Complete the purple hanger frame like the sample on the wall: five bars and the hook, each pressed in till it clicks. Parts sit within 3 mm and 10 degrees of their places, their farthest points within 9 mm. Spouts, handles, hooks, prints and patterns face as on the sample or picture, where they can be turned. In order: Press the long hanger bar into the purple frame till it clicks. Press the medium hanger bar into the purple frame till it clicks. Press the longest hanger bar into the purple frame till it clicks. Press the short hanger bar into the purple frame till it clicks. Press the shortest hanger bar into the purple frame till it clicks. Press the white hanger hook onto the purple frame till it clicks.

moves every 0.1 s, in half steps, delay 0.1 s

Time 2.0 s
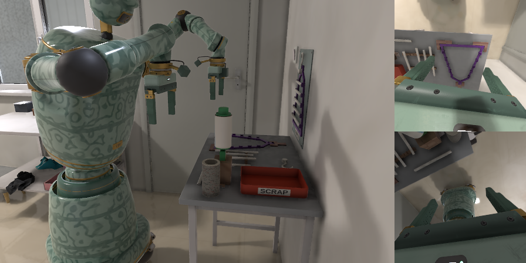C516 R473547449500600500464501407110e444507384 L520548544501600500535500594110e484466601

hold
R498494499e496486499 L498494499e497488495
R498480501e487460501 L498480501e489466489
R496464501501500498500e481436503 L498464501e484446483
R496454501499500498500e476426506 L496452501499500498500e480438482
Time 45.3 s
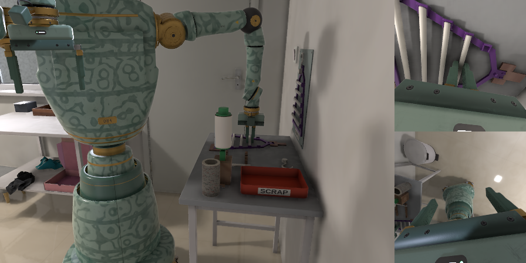C516 R420518397501600500406501466110e348462391 L558599540500600500598500481024e549473530

hold
hold
L499486498
L494472490500498500509
L487458463500482500500
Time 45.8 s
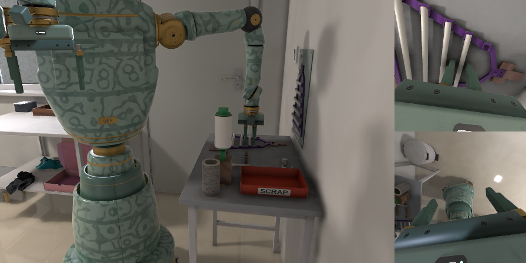C516 R420518397501600500406501466110e348462391 L557596539500600500598500482033e549470529

L479452439500466500500
L474464433500460500500e481466534
L474480435499458502500e479484546
L475490438499458502500e487502534
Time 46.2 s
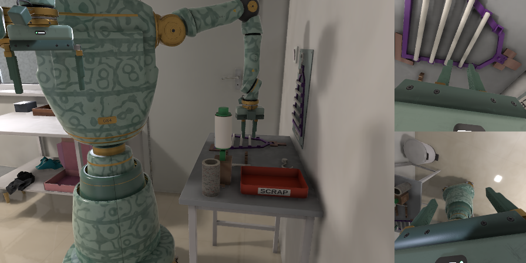C516 R420518397501600500406501466110e348462391 L552588525500600500599500511033e545462535

L473494431500450500500e495510517
L473494422500442500500e501518511
L471496422500440500500
L471498422500438500500
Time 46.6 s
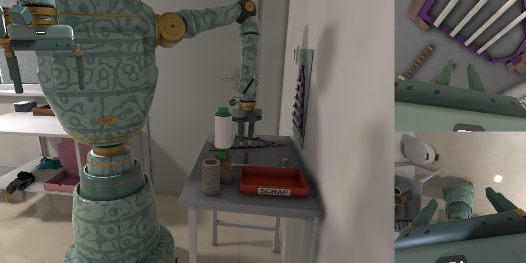C516 R420517397501600500406501466110e348462391 L546587509500600500587500549033e545466537

L472500420500438500500
L472498420500438500500
L470500418500436500500
L471502416498440499500
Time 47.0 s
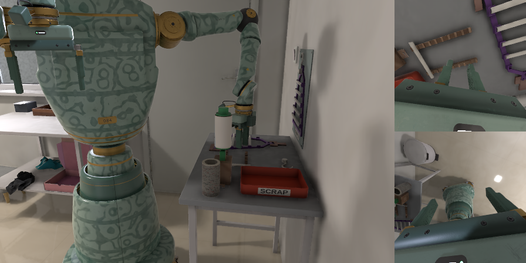C516 R420518397501600500406501466110e348462391 L540587492500600500555500583033e547475535

L469506413498442499500
L470508418500450500500
L478510436500464500500
L485510463500480500500
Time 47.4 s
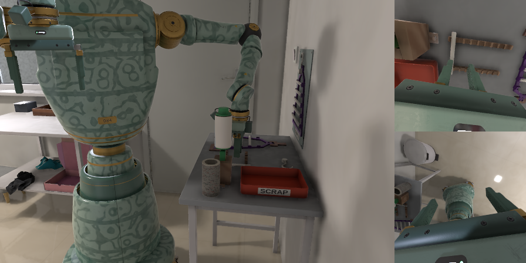C516 R420518397501600500406501466110e348462391 L534589475500600500522500597033e549489529

L492506483
L499500496498498499500
hold
L499500502500500500500
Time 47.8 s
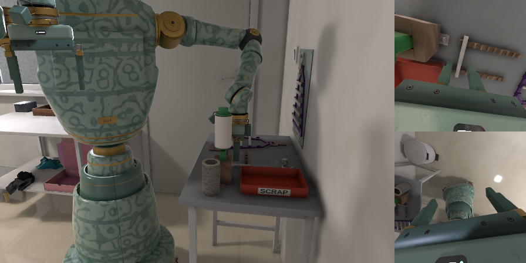C516 R420518397501600500406501466110e348462391 L533590472500600500518500598033e549491528

hold
hold
L499506502
L498514501
L498526499
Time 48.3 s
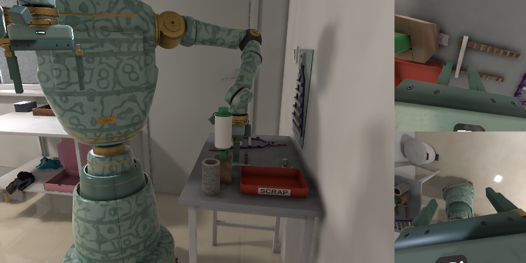C516 R420518397501600500406501466110e348462391 L533592472500600500518500598033e549492527

L500532500
L500528500
L498518501500498500500
L498508501
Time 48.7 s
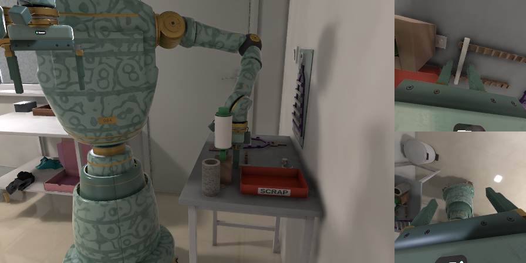C516 R420518397501600500406501466110e348462391 L533597472500600500518500598033e549497526

hold
hold
L500498500500500500467
hold
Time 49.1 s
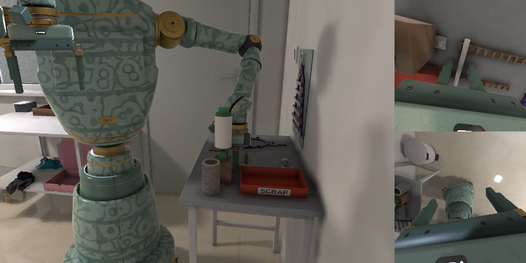C516 R420518397501600500406501466110e348462391 L532598472500600500518500598016e549497526

hold
hold
L500496500
L500482500
L500468500
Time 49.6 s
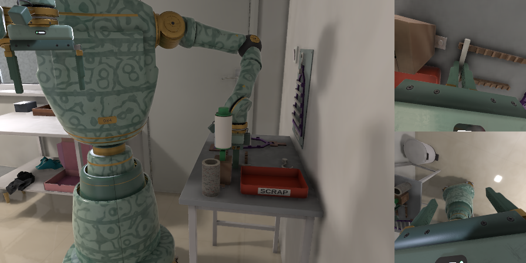C516 R420518397501600500406501466110e348462391 L533597472500600500518500598008e549496526

L499460502
L499462502
L500476500
hold
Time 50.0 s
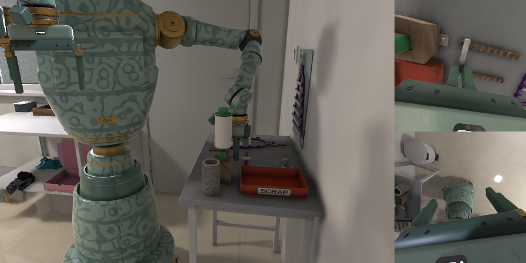C516 R420518397501600500406501466110e348462391 L533589472500600500517500598008e549491528

hold
hold
L505496512500506500500
L514492526500514500500
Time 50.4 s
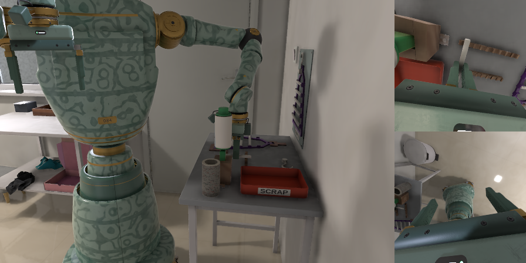C516 R420518397501600500406501466110e348462391 L533589473500600500519500598008e549490528

L526492550500526500500
L535494571500540500500
L541496581500552500500
L540498583500556500500
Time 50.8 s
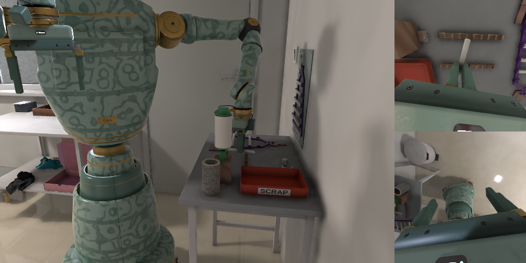C516 R420518397501600500406501466110e348462391 L540588487500600500546500589008e548478534

L539498579500558500500e486454521
L540498577500560500500
L537500572500560500500
L536500574500560500500
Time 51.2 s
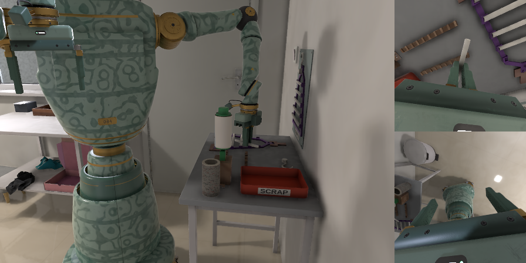C516 R420518397501600500406501466110e348463391 L549588503500600500580500560008e545469537

L538502574500560500500
L538504574500560500500
L538506574500560500500
L540508577501558498500e493504519
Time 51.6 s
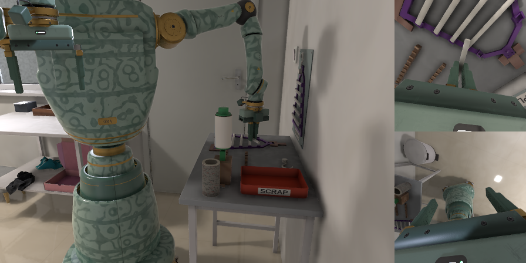C516 R420518397501600500406501466110e348463391 L557588520500600500598500520008e545464537

L541514579501554498500
L538520574500550500500
L530520558500538500500
L518516534498522499500
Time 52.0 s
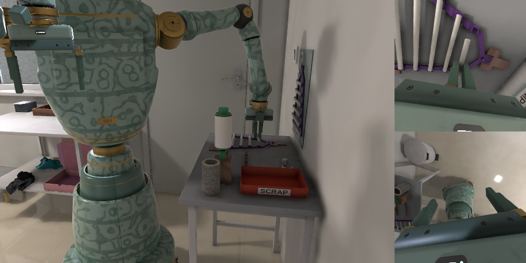C516 R420518398501600500406501466110e348462391 L565592535500600500599500486008e542469544

L507510519500510500500
hold
hold
hold
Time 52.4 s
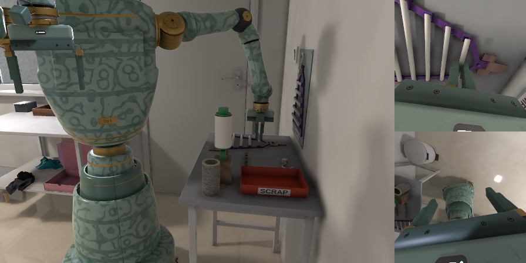C516 R420518397501600500406501466110e348462391 L567594537500600500598500482008e542471545

L500504500
L499510502
L499514502
L499514502
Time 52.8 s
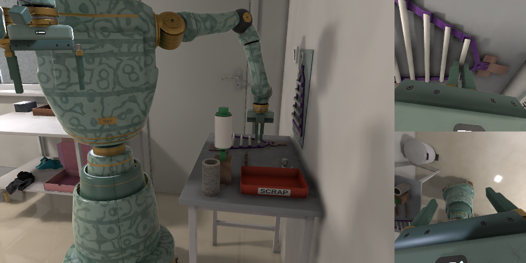C516 R420518397501600500406501466110e348462391 L567596537500600500598500481008e543473544

L499512502
L498510499
L500510500
L499510502
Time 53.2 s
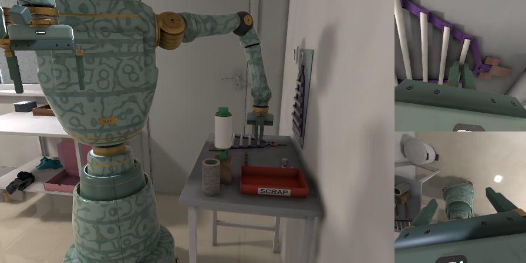C516 R420518397501600500406501466110e348462391 L566598537500600500598500481008e544475543

L500510500
L498512499
hold
hold
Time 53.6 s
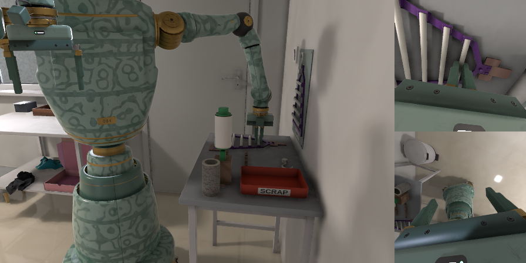C516 R420518397501600500406501466110e348462391 L567598537500600500598500482008e544475543

L498504499
L498498499
L499496498
hold
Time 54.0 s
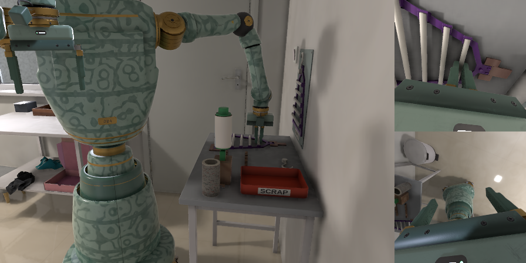C516 R421518397501600500406501466110e348462391 L567598537500600500598500481008e544475543

L500496500
hold
hold
L499500502
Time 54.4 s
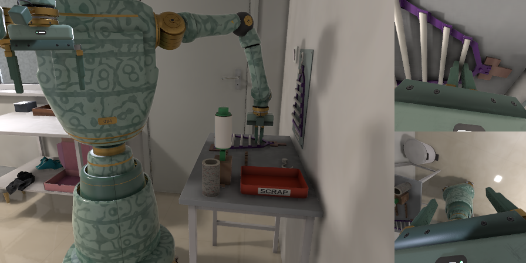C516 R420518397501600500406501466110e348462391 L567598537500600500598500482008e544475543

L498502501500502500516
L498502499
L498502499500500500500
L500500500
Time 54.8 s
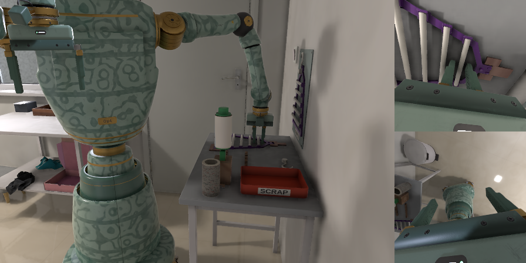C516 R420518397501600500406501466110e348462391 L566599537500600500598500481024e544475543

L500496500
L501486498
L498474491500500500518
L499460467500504500500
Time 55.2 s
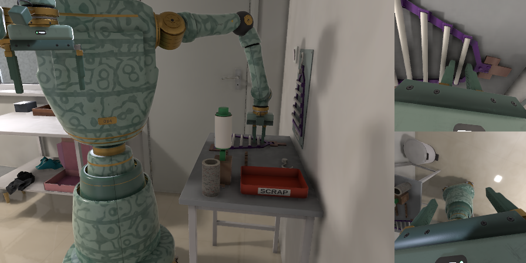C516 R420518397501600500406501466110e348462391 L566596536500600500598500481033e543473544

L497454439502510501500
L498462415504516499500
L499476396504520499500
L500488390504522499500
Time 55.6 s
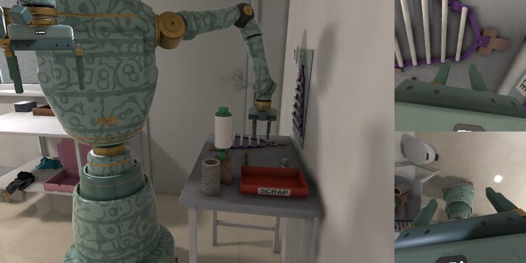C516 R420518397501600500406501466110e348462391 L566588519501600502595500470042e544468540

L503494389505522497500
L513498390505522497500
L529500398505522497500
L552504423502518499500
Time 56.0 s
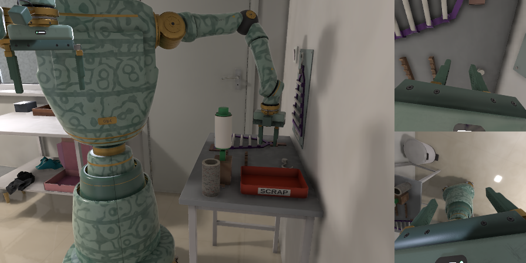C516 R420518397501600500406501466110e348462391 L569587495503600506589500455042e548477534

L566508447502516499500
L556510469501510498500
L533510484501506498500
L514506495
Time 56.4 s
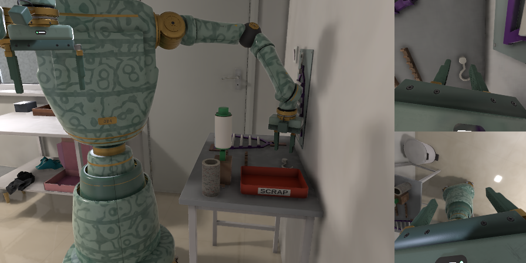C516 R421518397501600500406501466110e348462391 L580589487504600508585500448042e549487530

hold
hold
hold
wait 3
L499498502
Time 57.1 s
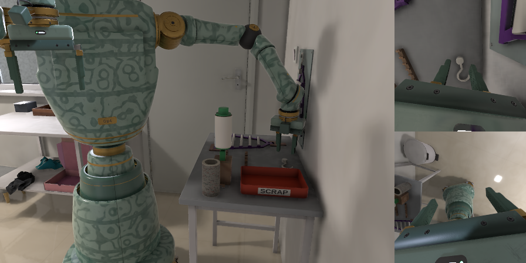C516 R420518397501600500406501466110e348462391 L581590487505600507585500447042e549487529

hold
hold
hold
L500508500
L500516500
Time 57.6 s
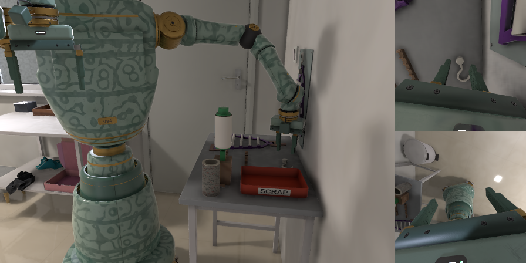C516 R420518397501600500406501466110e348462391 L581590487505600507585500447042e549488529

L499530502500498500500
L499538502
L499534502
L499520502
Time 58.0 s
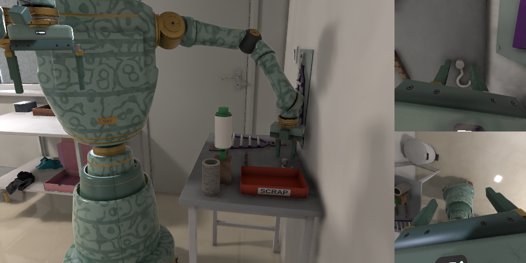C516 R420518397501600500406501466110e348462391 L581597487504600508585500448042e549493527

hold
L500502500
L500500500
L500498500500500500460
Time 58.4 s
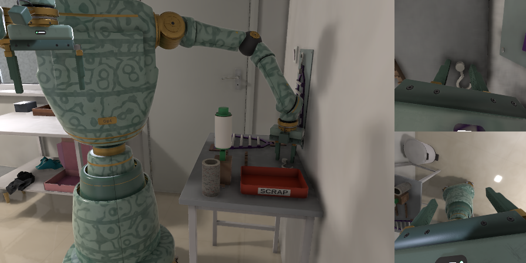C516 R420518397501600500406501466110e348462391 L581599487505600508585500448042e549494527

L500498500500500500460
L500498500498500499469
hold
L499490502
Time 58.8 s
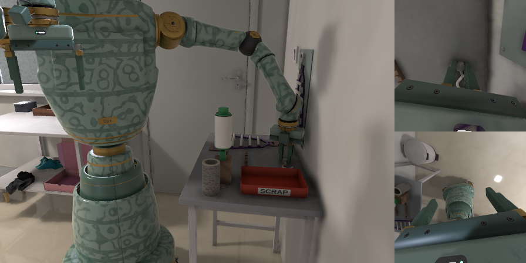C516 R420518397501600500406501466110e348462391 L581598487505600507585500448018e549493527

L499474502
L500462500
L498460499
L500468500
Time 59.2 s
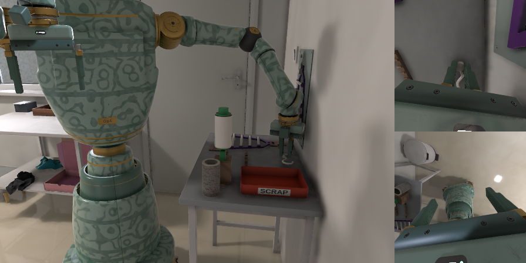C516 R420518397501600500406501466110e348462391 L581592487505600507585499448018e549488529

L500484500
hold
hold
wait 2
L490494508
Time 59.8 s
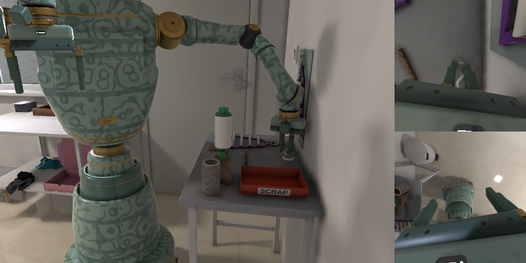C516 R420518397501600500406501466110e348462391 L581590487505600507585500448018e549487530

L477488517
L458486534
L445490552500496500500
L457496569501482502500e489456524
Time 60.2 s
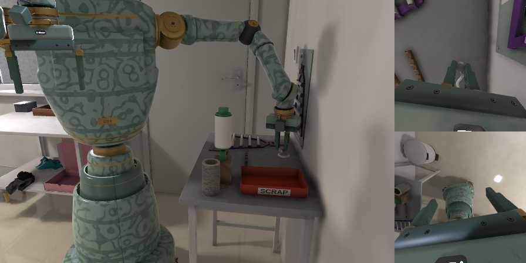C516 R420518397501600500406501466110e348462391 L574588492505600507586499448018e548479533

L480498575501466502500e487464526
L498498570500452500500
L505500557500446500500
L509500552502442501500
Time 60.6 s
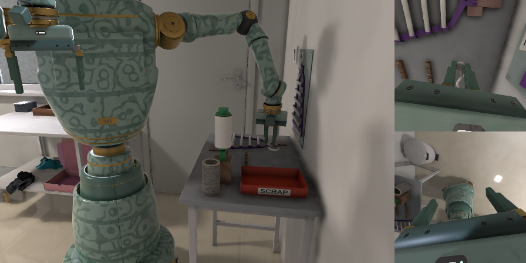C516 R420518397501600500406501466110e348462391 L571587508503600508597499474018e546473537

L510500548502442501500
L509500544500442500500
L509500544500442500500
L509500544500442500500
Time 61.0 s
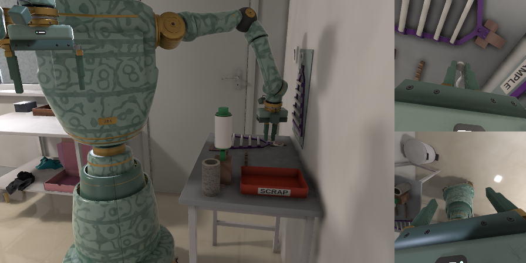C516 R420518397501600500406501466110e348462391 L573588518499600508598500519018e546471538

L509502544500444500500
L511504544500442500500
L511508544502442501500
L511512544502448501500
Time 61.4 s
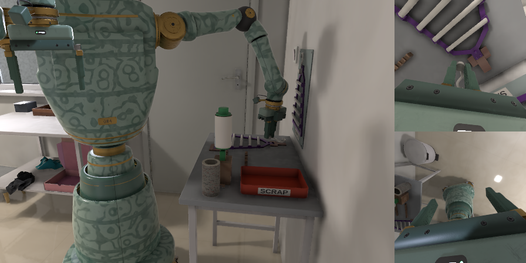C516 R420518397501600500406501466110e348462391 L575588528495600507581500559018e545471538

L510514542500456500500
L510512534501468498500
L506510522501480498500
L501506511500490500500
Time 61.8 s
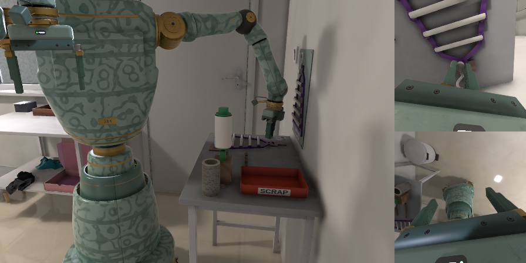C516 R420518397501600500406501466110e348462391 L577591535494600506560499580018e546474539

hold
L499498502
hold
hold
L500506500
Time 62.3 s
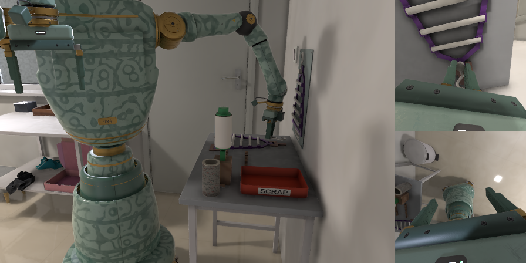C516 R420518397501600500406501466110e348462391 L578592536493600505557500582018e546474539

L500512500500502500500
L500514500
L500514500
L500512500
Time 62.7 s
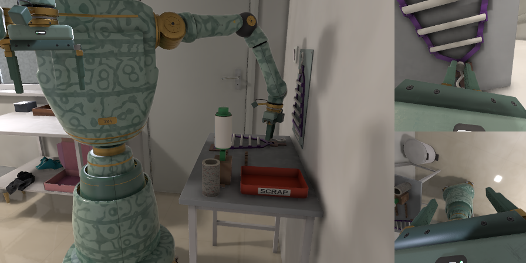C516 R420518397501600500406501466110e348462391 L578595536493600505558500581018e546477538

L499510502
L499510502
L500510500
L500512500
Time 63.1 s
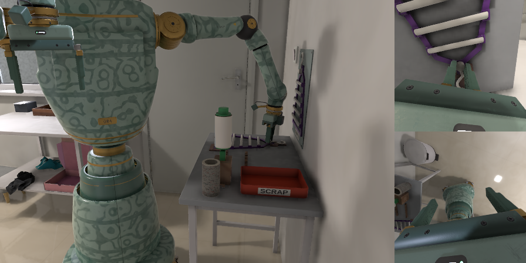C516 R420518397501600500406501466110e348462391 L578596536493600505558500581018e547479537

L500516500
L498520499
L498524499
L498526499
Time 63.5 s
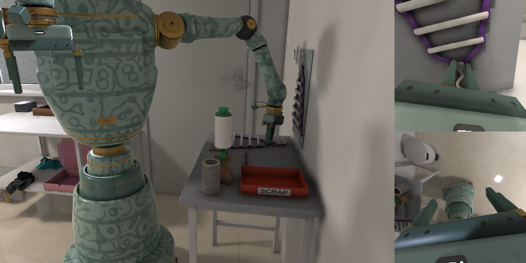C516 R420518397501600500406501466110e348462391 L578597536494600505558500581018e547479537

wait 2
L498528499
hold
L498530499
L498532499
hold
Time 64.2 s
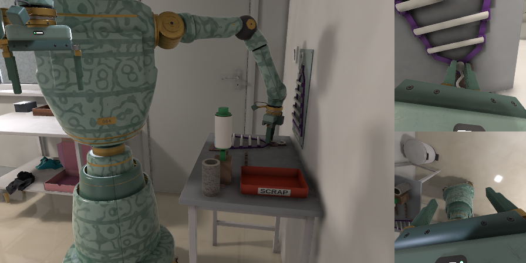C516 R420518397501600500406501466110e348463391 L578597536494600505558500581018e547479537

hold
L500514500
L500498500
L500494500
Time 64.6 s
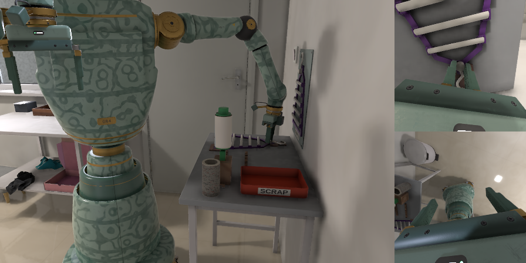C516 R420518397501600500406501466110e348463391 L578597536493600505558500582018e547479537

hold
hold
hold
L500502500
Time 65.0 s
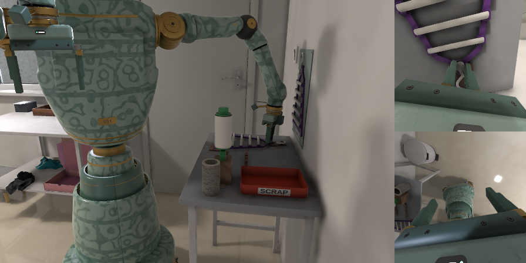C516 R420517397501600500406501466110e348462391 L578596536493600505558500581018e547478537

L500504500500500500516
hold
hold
hold
L498498501
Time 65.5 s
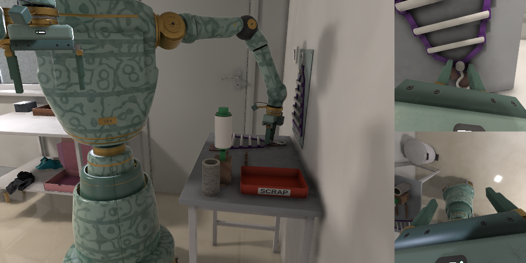C516 R420517397501600500406501466110e348462391 L578597536493600505558500581034e547479537

L498490501
L499476502500500500516
L496454501
L491436502
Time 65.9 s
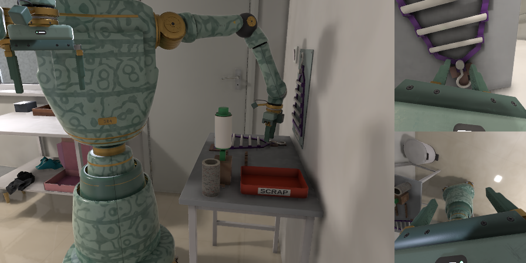C516 R421518397501600500406501466110e348462391 L577591536494600505558500581050e546473539

L478424505
L465420505
L457428507
L454442509
